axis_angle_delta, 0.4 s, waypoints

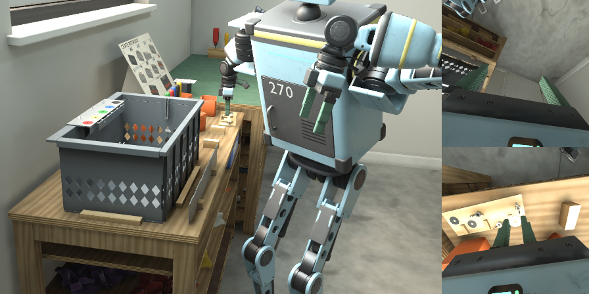R -274 -650 69, -1 1 -100, 73 68 -1, 23. L 367 249 383, 16 -13 -98, 62 78 0, 110. Base. Camera 1253 840 703, -66 -66 -36, -72 69 5

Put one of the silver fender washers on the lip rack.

right position: 13.0 2.7 7.1; rotation: -0.08 -0.14 -0.99 3.6; gripper: 1.2
left position: 0.1 0.0 -0.1; rotation: -0.36 0.91 -0.22 0.1
base: 0.0 0.0 0.0
